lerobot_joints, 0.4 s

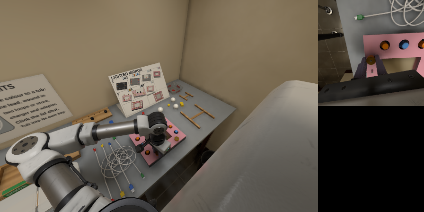R joints -27 91 86 144 87 91 142, 445 -208 50, 0 -1 -100, 98 19 0, 25. Torso joints 573. Base. Head -38 40. Camera 237 -53 574, 60 -47 -65, -62 -79 0
{"j1.pos": -26.7, "j2.pos": 91.4, "j3.pos": 86.4, "j4.pos": 143.8, "j5.pos": 86.6, "j6.pos": 90.7, "j7.pos": 142.1, "grip.pos": 22, "t1.pos": 573.5, "forward.pos": 0.0, "left.pos": 0.0, "turn_left.pos": 0.0, "pan.pos": -38.1, "tilt.pos": 40.4}

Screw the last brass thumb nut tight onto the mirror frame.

{"j1.pos": -26.4, "j2.pos": 91.8, "j3.pos": 86.5, "j4.pos": 143.8, "j5.pos": 86.6, "j6.pos": 90.8, "j7.pos": 145.1, "grip.pos": 36, "t1.pos": 573.4, "forward.pos": -0.1, "left.pos": 0.0, "turn_left.pos": 0.0, "pan.pos": -38.1, "tilt.pos": 40.4}
